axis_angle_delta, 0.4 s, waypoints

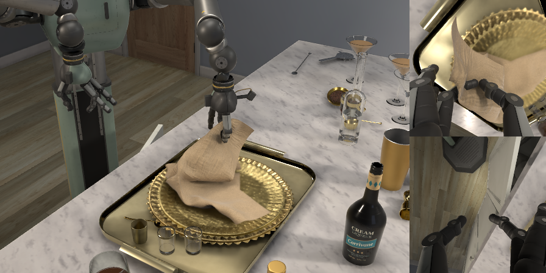R 417 -131 172, 0 -1 -100, 58 82 -1, 42, tips 0 -31 145, 23 103 129, 0 29 147, -23 99 132. L 713 212 131, 8 0 -100, 96 -27 8, 0, tips 0 11 143, 23 -78 145, 0 -6 143, -23 -83 143. Camera 1801 -417 861, -77 40 -50, 46 89 0

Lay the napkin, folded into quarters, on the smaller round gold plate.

right position: 0.0 -0.1 0.0; gripper: 4.2; thumb: 0.0 0.0 0.0; index: 0.0 0.0 0.0; middle: 0.0 0.0 0.0; ring: 0.0 0.4 -0.4
left position: -1.6 1.4 3.7; rotation: 0.05 0.00 -1.00 4.3; thumb: 0.0 -1.7 -0.8; index: 0.0 0.0 0.0; middle: 0.0 2.3 -1.3; ring: 0.0 0.5 0.2
